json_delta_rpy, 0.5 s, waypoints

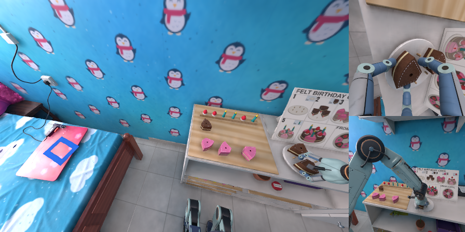R 358 -347 44, 44 -1 -90, 79 -47 39, 54, tips 0 -34 146, 31 18 147, -31 18 146. Base. Camera 58 226 615, 63 14 -77, 21 -98 0

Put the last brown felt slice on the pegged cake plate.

{"arm": {"position": {"x": 5.5, "y": 21.7, "z": 50.0}, "rotation": {"roll": -0.2, "pitch": 0.3, "yaw": -0.2}, "grip": 0.53, "thumb": {"thumb_x": 0.0, "thumb_y": -11.2, "thumb_z": 0.5}, "index": {"index_x": 8.0, "index_y": 5.0, "index_z": 0.0}, "middle": {"middle_x": -8.0, "middle_y": 5.0, "middle_z": 0.0}}, "base": {"forward": 0.0, "left": 0.2, "turn_left": 0.0}}
